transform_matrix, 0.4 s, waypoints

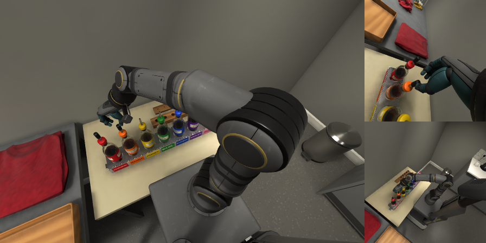R 375 211 282, 0 1 -100, 50 87 0, 24, tips 13 21 104, 18 57 106, 3 57 105. Base. Camera 3 128 733, 51 -24 -83, -43 -90 0
matrix: -0.866 0.499 0.000 0.375 0.499 0.866 0.006 0.211 0.003 0.005 -1.000 0.282; gripper: 0.024; thumb: 0.013 0.021 0.104; index: 0.018 0.057 0.106; middle: 0.003 0.057 0.105
base: 0.000 0.000 0.000

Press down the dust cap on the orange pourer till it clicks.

matrix: -0.867 0.499 -0.001 0.384 0.499 0.867 0.006 0.223 0.004 0.004 -1.000 0.278; thumb: 0.013 0.021 0.105; index: 0.018 0.058 0.106
